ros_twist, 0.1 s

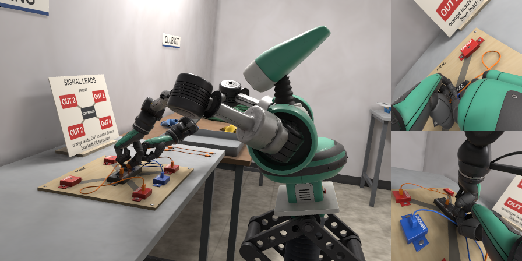R 511 89 27, 7 43 -90, 83 47 29, 0, tips 26 82 90, 20 112 121, 6 44 75, -10 40 66, -21 40 59. L 560 127 28, -20 12 -97, -98 -7 19, 0, tips 17 -36 107, 19 -54 110, 7 -45 62, -10 -43 56, -22 -42 50. Base. Camera 45 1324 419, 24 -95 -19, -96 -26 8

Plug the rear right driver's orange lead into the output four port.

right_twist: {linear: {x: 0.000, y: 0.000, z: 0.000}, angular: {x: 0.00, y: 0.00, z: 0.00}}
right_gripper: {position: 0.000}
right_thumb: {thumb_x: 0.000, thumb_y: 0.000, thumb_z: 0.000}
right_index: {index_x: 0.000, index_y: 0.000, index_z: 0.000}
right_middle: {middle_x: 0.000, middle_y: 0.000, middle_z: 0.000}
right_ring: {ring_x: 0.000, ring_y: 0.000, ring_z: 0.000}
right_little: {little_x: 0.000, little_y: 0.000, little_z: 0.000}
left_twist: {linear: {x: 0.000, y: 0.000, z: 0.000}, angular: {x: 0.00, y: 0.00, z: 0.00}}
left_gripper: {position: 0.001}
left_thumb: {thumb_x: 0.000, thumb_y: 0.000, thumb_z: 0.000}
left_index: {index_x: 0.000, index_y: 0.000, index_z: 0.000}
left_middle: {middle_x: 0.000, middle_y: 0.000, middle_z: 0.000}
left_ring: {ring_x: 0.000, ring_y: 0.000, ring_z: 0.000}
left_little: {little_x: 0.000, little_y: 0.000, little_z: 0.000}
cmd_vel: {linear: {x: 0.000, y: 0.000}, angular: {z: 0.00}}
